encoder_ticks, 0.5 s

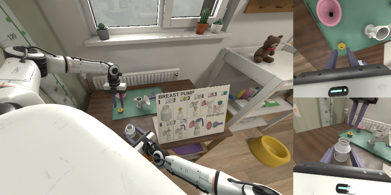R joints 51 -8 -118 68 -66 -15 -52, 304 316 32, 13 93 -36, 99 -14 0, 59. L joints 85 76 -111 86 98 -71 43, 375 480 77, -14 -10 -99, 58 -81 0, 38. Torso joints 367. Base. Head 38 46. Camera 133 50 628, 55 43 -72, 62 -79 0
2628,1952,702,2825,1301,1877,1461,59,3010,2909,784,3032,3161,1246,2543,38,367,0,0,2048,2481,2570

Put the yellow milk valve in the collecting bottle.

2627,1952,702,2824,1298,1877,1463,49,2957,2876,777,2991,3170,1301,2528,38,367,0,0,2048,2481,2570
